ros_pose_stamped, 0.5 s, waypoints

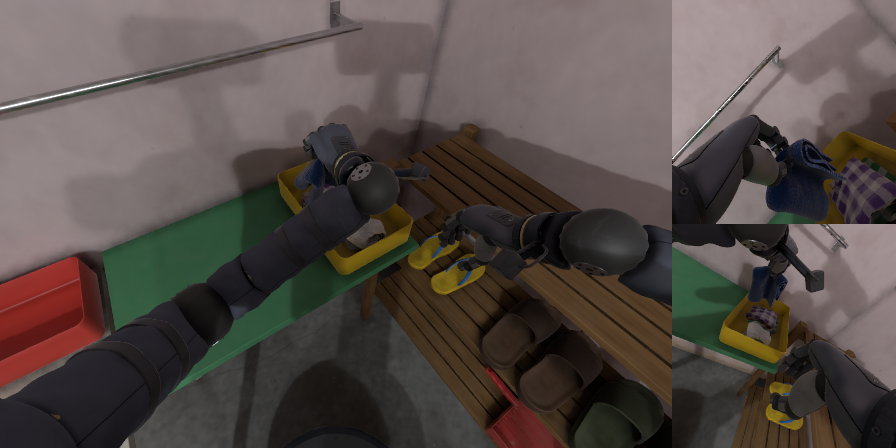R 436 -210 973, 10 13 -99, 92 38 14, 33, tips 15 23 124, 21 71 125, 4 71 125, -12 72 122, -28 74 110. L 628 14 1029, 53 30 -79, -78 -19 -60, 6, tips 15 -40 123, 21 -61 125, 4 -61 125, -13 -55 122, -27 -58 109. Base. Head 0 50. Camera 127 0 1417, 64 0 -77, 0 -100 0
right_pose: {position: {x: 0.4359, y: -0.2102, z: 0.9730}, orientation: {x: 0.553, y: 0.829, z: 0.081, w: 0.004}}
right_gripper: {position: 0.0334}
right_thumb: {thumb_x: 0.0151, thumb_y: 0.0229, thumb_z: 0.1240}
right_index: {index_x: 0.0209, index_y: 0.0713, index_z: 0.1254}
right_middle: {middle_x: 0.0042, middle_y: 0.0712, middle_z: 0.1250}
right_ring: {ring_x: -0.0120, ring_y: 0.0725, ring_z: 0.1216}
right_little: {little_x: -0.0277, little_y: 0.0737, little_z: 0.1095}
left_pose: {position: {x: 0.6282, y: 0.0145, z: 1.0292}, orientation: {x: -0.761, y: 0.563, z: -0.129, w: 0.295}}
left_gripper: {position: 0.0061}
left_thumb: {thumb_x: 0.0152, thumb_y: -0.0398, thumb_z: 0.1226}
left_index: {index_x: 0.0210, index_y: -0.0608, index_z: 0.1248}
left_middle: {middle_x: 0.0043, middle_y: -0.0610, middle_z: 0.1250}
left_ring: {ring_x: -0.0126, ring_y: -0.0553, ring_z: 0.1217}
left_little: {little_x: -0.0273, little_y: -0.0575, little_z: 0.1093}
base: {forward: 0.0000, left: 0.0000, turn_left: 0.000}
head: {pan: 0.000, tilt: 0.871}

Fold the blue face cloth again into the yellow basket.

right_pose: {position: {x: 0.4358, y: -0.2104, z: 0.9730}, orientation: {x: 0.553, y: 0.829, z: 0.081, w: 0.004}}
right_gripper: {position: 0.0332}
right_thumb: {thumb_x: 0.0152, thumb_y: 0.0227, thumb_z: 0.1240}
right_index: {index_x: 0.0209, index_y: 0.0714, index_z: 0.1253}
right_ring: {ring_x: -0.0121, ring_y: 0.0733, ring_z: 0.1216}
right_little: {little_x: -0.0278, little_y: 0.0735, little_z: 0.1095}
left_pose: {position: {x: 0.6561, y: 0.0227, z: 1.0290}, orientation: {x: -0.758, y: 0.559, z: -0.138, w: 0.308}}
left_gripper: {position: 0.0000}
left_thumb: {thumb_x: 0.0165, thumb_y: -0.0489, thumb_z: 0.1192}
left_index: {index_x: 0.0202, index_y: -0.0537, index_z: 0.1230}
left_middle: {middle_x: 0.0045, middle_y: -0.0569, middle_z: 0.1233}
left_ring: {ring_x: -0.0126, ring_y: -0.0560, ring_z: 0.1216}
